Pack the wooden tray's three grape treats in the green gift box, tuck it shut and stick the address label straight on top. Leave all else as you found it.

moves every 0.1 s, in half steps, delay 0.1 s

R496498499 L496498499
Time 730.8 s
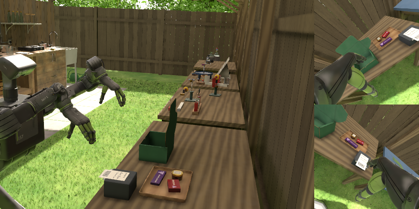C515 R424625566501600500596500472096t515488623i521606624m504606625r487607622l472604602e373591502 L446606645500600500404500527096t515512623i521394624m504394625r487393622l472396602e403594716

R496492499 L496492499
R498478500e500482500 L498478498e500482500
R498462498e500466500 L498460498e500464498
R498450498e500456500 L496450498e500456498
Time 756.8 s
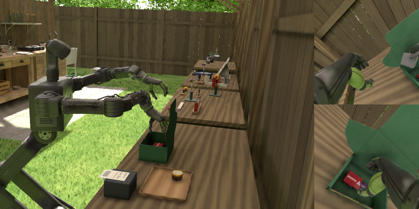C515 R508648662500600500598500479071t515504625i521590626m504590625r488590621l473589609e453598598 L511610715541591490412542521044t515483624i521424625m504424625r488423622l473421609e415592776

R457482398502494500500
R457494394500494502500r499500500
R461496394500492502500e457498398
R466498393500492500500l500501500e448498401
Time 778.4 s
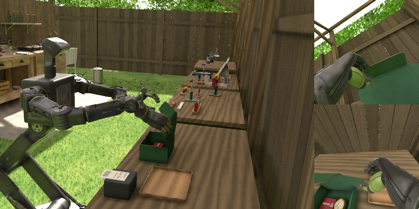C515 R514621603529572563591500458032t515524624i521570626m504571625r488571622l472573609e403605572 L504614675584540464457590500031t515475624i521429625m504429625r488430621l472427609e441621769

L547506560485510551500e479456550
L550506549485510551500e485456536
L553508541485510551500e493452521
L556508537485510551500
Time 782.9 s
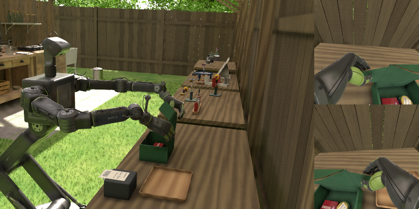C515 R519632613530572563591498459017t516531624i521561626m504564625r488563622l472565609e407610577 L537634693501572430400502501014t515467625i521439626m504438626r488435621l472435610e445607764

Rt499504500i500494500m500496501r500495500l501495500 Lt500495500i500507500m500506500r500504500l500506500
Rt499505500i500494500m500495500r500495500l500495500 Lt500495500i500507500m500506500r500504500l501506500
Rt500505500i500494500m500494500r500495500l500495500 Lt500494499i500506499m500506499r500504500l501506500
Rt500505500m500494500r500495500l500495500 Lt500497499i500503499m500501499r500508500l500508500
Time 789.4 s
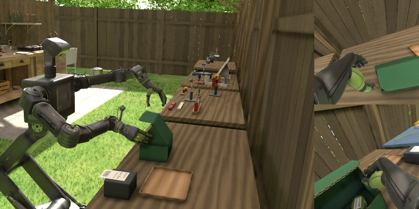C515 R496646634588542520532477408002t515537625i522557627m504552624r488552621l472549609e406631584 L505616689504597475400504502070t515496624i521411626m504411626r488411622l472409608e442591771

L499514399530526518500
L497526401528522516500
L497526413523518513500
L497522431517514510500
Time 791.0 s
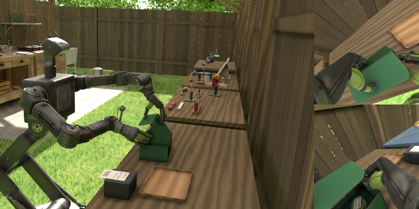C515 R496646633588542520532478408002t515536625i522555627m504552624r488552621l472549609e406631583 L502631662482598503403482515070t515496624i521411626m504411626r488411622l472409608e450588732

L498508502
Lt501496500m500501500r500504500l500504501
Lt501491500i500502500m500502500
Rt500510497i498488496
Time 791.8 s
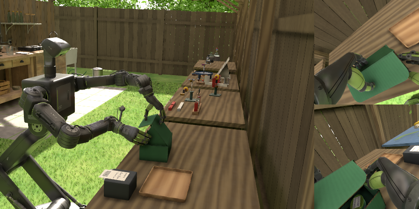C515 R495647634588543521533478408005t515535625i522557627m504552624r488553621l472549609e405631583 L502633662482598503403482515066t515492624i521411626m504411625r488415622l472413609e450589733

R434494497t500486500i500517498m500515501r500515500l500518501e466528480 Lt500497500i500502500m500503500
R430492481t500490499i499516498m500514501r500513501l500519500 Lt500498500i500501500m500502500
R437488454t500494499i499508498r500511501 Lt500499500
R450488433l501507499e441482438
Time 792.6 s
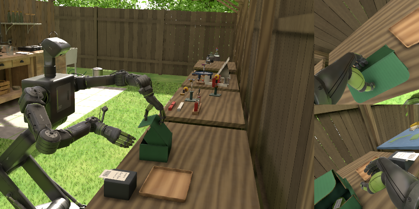C515 R474644618588543521533478408031t515524624i521570625m504569625r488570622l472572609e387631567 L502633662482598503403482515066t514493624i521412626m504412625r488417622l472416610e450589733

Li501500500
hold
Lt500499500m500501500
hold
Li499500500
R500498502
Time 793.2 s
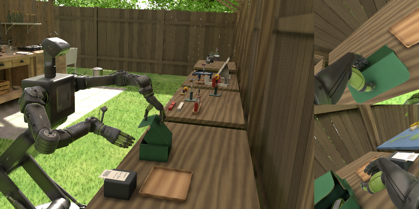C515 R474644618588543521533478408031t515524624i521569625m504569625r488570622l472572609e386631566 L502633662482598503403482515066t515493624i521411626m504412625r488417622l472416610e450589732

hold
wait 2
R483498478485492506500 L494506503498498486500t500495500i500502500m500502500
R464496453468484514500 L489514505496498471500t501492500i500504500m500503500
R450494433457480519500 L487516504494500465500
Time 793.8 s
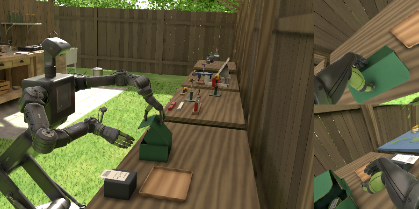C515 R472644615585548521537472411031t515524624i521569625m504569625r488570622l472572609e384630564 L501634662489599502402489514065t515493624i521412626m504413625r488417622l472416610e450589734

R447496427453478520500e406432444 L489516505494500467500t500492500i500504500m500503500r500502500l500502500
R448496423451476520500 L496516503494500467500t500493500i500504500m500504500r500503500
R447496425453476520500 L499516504494500467500i500504500m500505500r500503500l500503500
R445496424453476522500 L499516504494500465500t500494500i500503500m500503500
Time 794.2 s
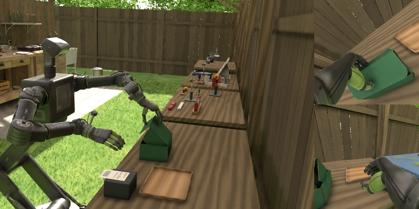C515 R461645598574565514556451433031t515524624i521569625m504569625r488570622l472572609e365616553 L501637662513599498402513515056t515487624i521417626m504417625r488419622l472418610e450591741

R445498424453478522500 L500516502494500465500e500514512
R444498416453478520500 L502514502492500465500r500501500e501516510
R447498412459480517500 L504510502494500467500e501518506
R447500408464482515500 L504508502497500479500t501494500i500504500m500504500r500504500l500504500e500510500
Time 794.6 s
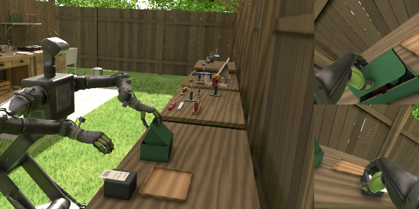C515 R449645580562578500572443462031t515524624i521569625m504569625r488570622l472572609e341605549 L501639662537593495408538514050t515484624i521419626m504419625r488421622l472419610e450594744

R451502411470486514500 Lr500504500e500504500
R459500424479490509500
R471498444485492506500 Lt501494499i500504499m500504499r500501500l500503500
R484502470491496505500 Lt501493499r500501499
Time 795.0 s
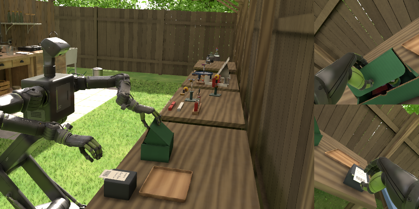C515 R439646561556582490580443480031t515524624i521569625m504569625r488570622l472572609e323598553 L502640662543590494411543513046t515483624i521421626m504421626r488423622l472423610e450596744

R493498491 L500500502
Li500502500
Lm500502500
hold
hold
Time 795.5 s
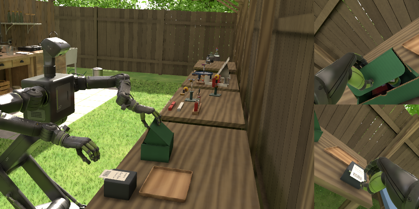C515 R438646559555583488581444483031t515524624i521569625m504569625r488570622l472572609e320597554 L502640662543590494411543513045t515482624i521422625m504422625r488423621l472425610e450596744

R499498504
R501498504
hold
R500496502
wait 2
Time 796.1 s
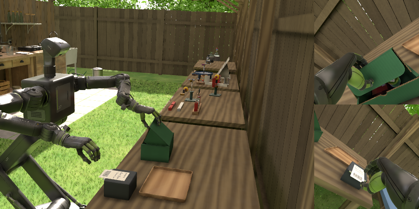C515 R438646559555583488581444483031t515524624i521569625m504569625r488570622l472572609e321597554 L502640662543590494411543513045t515482624i521422625m504421625r488423621l472425610e450596744

L496506503499500494500
L491512505498500488500t500493499i500503500m500503500
L487520504496500481500
L485526504495500477500
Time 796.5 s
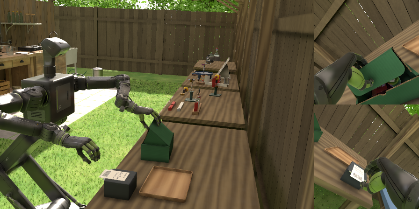C515 R438646559555583488581444483031t515524624i521569625m504569625r488570622l472572609e320597554 L501641662548587493414549513045t515481624i521422625m504421626r488423621l472425610e450597745

L483532506495500473500
L483532506495500475500m500504499
L487522504499500496500e501512496
L491508505502500516500e500490498
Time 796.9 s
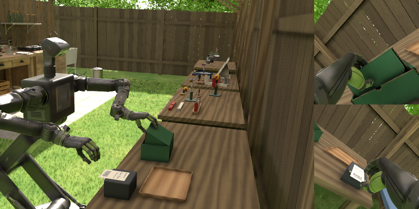C515 R438646559555583488581444483031t515524624i521569625m504569625r488570622l472572609e320597554 L499647663562578491423563512044t515480624i521422625m504422625r488423621l472425610e450604745

L492498503504500529500e501480504
L491496505506500531500e499478506
L491496505506500531500t500496500i500504500e499480506
L494496503504500531500t500501501i500502500m500503500e500484502
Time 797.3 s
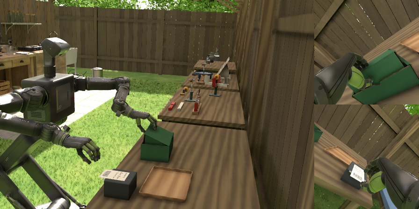C515 R438646559555583488581444483031t515524624i521569625m504569625r488570622l472572609e320597554 L497648663545589494412546513040t515477623i521422625m504422625r488424621l472425610e450601745

Re498506500 L494498503504500531500
L494498503504500531500t500503500i501500500m500502500
L494500503504500531500t500505500i500501500l500496500
L496498503504500529500i500501500
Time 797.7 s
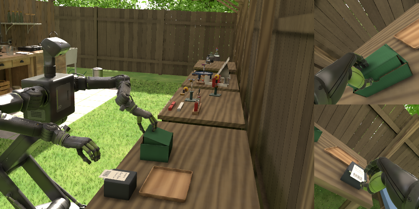C515 R438646559555583488581444483031t515524624i521569625m504569625r488570622l472572609e320598554 L495648664524597496404524514041t515479624i521423625m504421626r488424621l472425610e450598746

L494510503504500519500m500504499e501496492
L492520503e501504496
L492526503m500505499e500510498
L492528503
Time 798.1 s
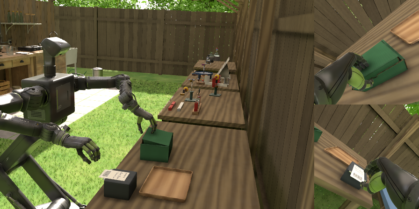C515 R438646559555583488581444483031t515524624i521569625m504569625r488570622l472572609e320597554 L493651664513599498402513515044t515482624i521424625m504423625r488424621l472421610e450597744

L496522503
L498518504m500502500
L498516504
L498512504m500499501
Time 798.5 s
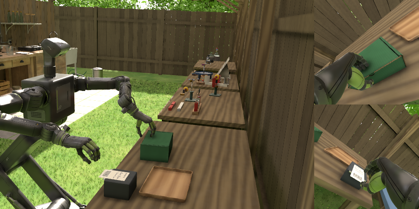C515 R438646559555583488581444483031t515524624i521569625m504569625r488570622l472572609e320598554 L493655664514599498402514515043t515482624i521423625m504426625r488424621l472421610e450599744

Lm500498501
Lm500497501
hold
Lm500497501
Li501502500
Lm500496501
R500500502498500498500 L500502502t500494500i500507500m500503501r500505500l501505500
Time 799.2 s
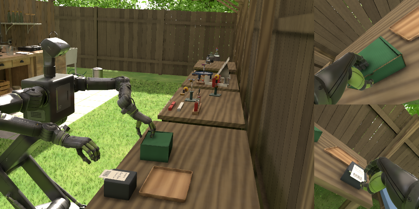C515 R438646559555583488581444483031t515524624i521569625m504569625r488570622l472572609e320598554 L493656664514599498402514515043t515482624i521423626m504426625r488424621l472421610e450600744

R502510500497500490500 L500490502t500489500i500512500m500504501r500511500l501511500
R504522501495500479500 L502474502
R504528502493500473500 L501460504t500496500m500506500r500504500l500503500
R506532503494500471500 L514458514500508500500m500502500r500502500l500502500
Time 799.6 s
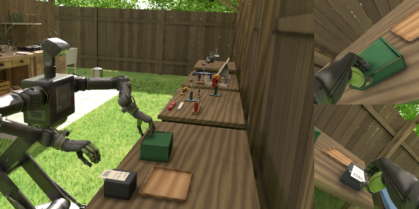C515 R439650558562577486575436484031t515524624i521569625m504569625r488570622l472572609e321600554 L493653664513599498402513515026t515473624i521434626m504429626r488433621l473431610e450599744

R508538501492498467500 L531462528500516502500t501496499i500504499m500503499e493476535
R512540504493498463500 L543466538502520502500t501500500i500501500
R520534505494498469500 L556474548502528502500t501494499i500503499m500503499
R534524500495498479500 L571478558501536504500t500501500i500498500m500502500
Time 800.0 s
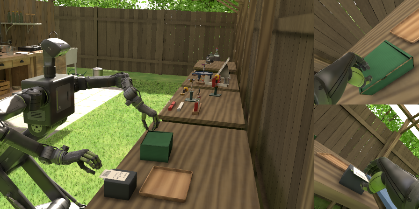C515 R442658558579559483557419488031t515524624i521569625m504569625r488570622l472572609e329604551 L500646670512599498404512527022t515471624i521436625m504433625r488434621l473432610e449595751

R541512495497498490500 L576482564503538504500t500497500i500501500m500501500
R537504495 L576480564504538502500t499502501i500498501
R523498495 L564484555502532502500
R506496499 L547486542500524502500
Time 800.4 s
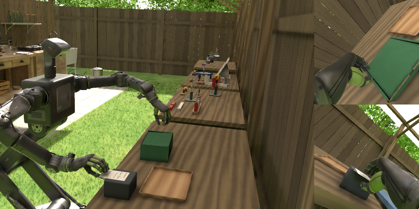C515 R450660557583553483552415490031t515524624i521569625m504569625r488570622l472572609e342607549 L516642683508600497415508552020t515470624i521436625m504434625r488434621l473432610e447595759

L525490523500516500500t500501500
L509494509
hold
hold
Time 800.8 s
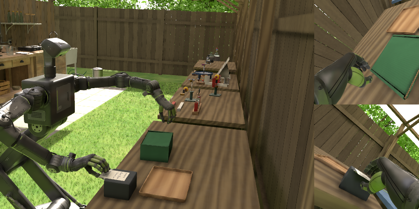C515 R450660557583553483552415490031t515524624i521569625m504569625r488570622l472572609e342607549 L521641687507600497420507559022t515472624i521435626m504434625r488434621l473432610e447597759

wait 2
L499500504
L499500506502500500500e500494498
Le500494498
L498496502
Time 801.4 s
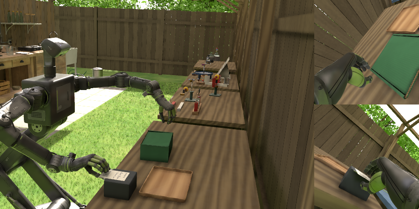C515 R450660557583553483552415490031t515524624i521569625m504569625r488570622l472572609e342607549 L521641687507600498420507559022t515472624i521435626m504434625r488434621l473432610e447597759

hold
Rt500502500i500497500m500497500r499496500l500496500
Rt500504500i500495500m500496500r499495500l500495500
Rr500495500l500495500
Rt500503500i500495500m500496500r500494500l500494500
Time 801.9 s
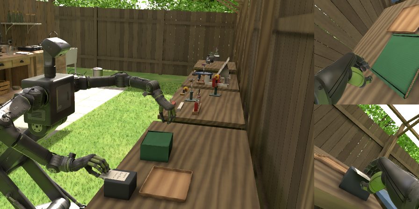C515 R450660557583553483552415490027t515525624i521567625m504567625r487567622l472569609e343607549 L521641687507600498420507559022t515472624i521435626m504434625r488434621l473432610e447596759

Rt500503500i500495500m500496500r500494500l500494500
Rt500503500i500495500m500496500r500494500l500494500
Rt500503500i500495500m500496500r500494500l500494500
Rt500503500i500495500m500496500r500494500l501494500
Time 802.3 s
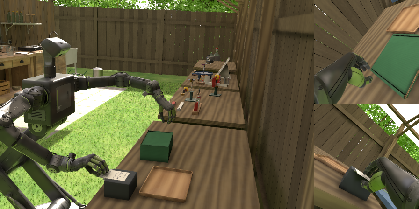C515 R450660557583553483552415490018t515529624i521561625m504562625r487560622l472562610e343607549 L521641687507600498420507559022t515472624i521435626m504434625r488434621l473432610e447596759

Rt500504500i500495500m500496500r500494500l501494500
Rt500504500i500495500m500496500r500495500l500495500
Rt500504500i500494500m500496500
Rt500504500m500496500
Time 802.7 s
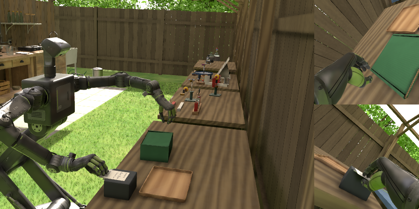C515 R450660557583553483552415490008t515533624i521555626m504557625r487553622l473555610e343607549 L521641687507600498420507559022t515472624i521435626m504434625r488434621l473432610e447596759

Rt500504500i500500499m500496500
Rt500505500m500496500
Rt500503499i500494498m500500499r500498499l501496500
Rt501508497i500491498m500499499
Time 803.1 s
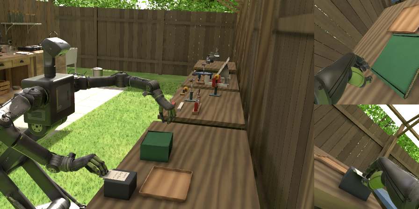C515 R450660557583553483552415490003t515536625i521554625m504554625r487552622l472553610e343607549 L521641687507600498420507559022t515472624i521435626m504434625r488434621l473432610e447596759

R502498502t501513495i499489497m501497498r501497499
R506484501t501514495
R514468500t501513496
R520458499
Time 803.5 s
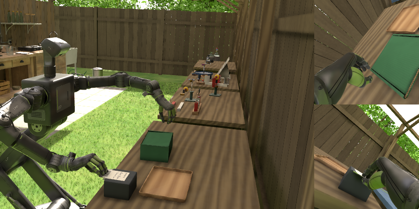C515 R450659557583553483552415490000t515538623i521551626m504552624r488550622l473549610e342607549 L521641687507600498420507560022t515472624i521435626m504434625r488434621l473432610e447596759

R521454497t501510497i499491497r500498499
R518448498498500498500l500498499
R516440498m500498499
R512430500499500492500t502508497
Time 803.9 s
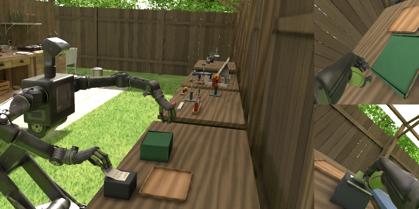C515 R454650556583553483552415490000t515541623i520550625m505552624r488549621l473549609e340605549 L521641687507600498420507560022t515472624i521435626m504434625r488434621l473432610e447596759

R504420502498500488500i500492497
R507420521498500486500
R516430546498500488500
R531456573497500492500
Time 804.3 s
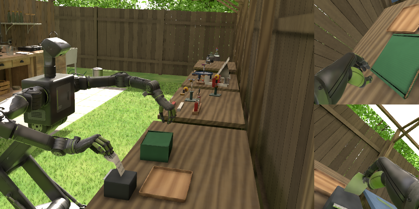C515 R457634557587547482546411491000t515539623i521549625m505553624r488549621l473548609e337604550 L521641687507600498420507559022t515472624i521435626m504434625r488434621l473432610e447596759

R541482588e571502493
R544498596500498498500e589500497
R544500596
R542502598
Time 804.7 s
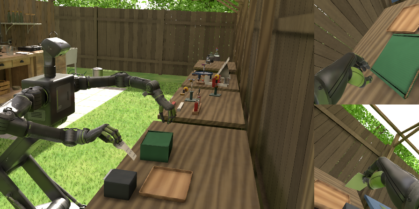C515 R465629574589543482542410492000t515539623i521549625m505553624r488549621l473548609e350604549 L521641687507600498420507559022t515472624i521435626m504434625r488434621l473432610e447596759

R542502598500498500500i499493497m500496498
R542500598e602510525
R544500598e607504534
R544500598498498498500e605510544
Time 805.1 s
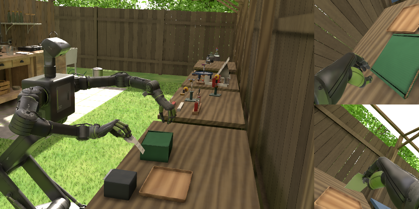C515 R474630595589543484542410492000t515539623i520548625m505552624r488549621l473548609e371606553 L521641687507600498420507559022t515472624i521435626m504434625r488434621l473432610e447596759

R544500598e599512549
R542500596e592518556
R542498596e587514562
R542502598500498500500i500495498e582518569
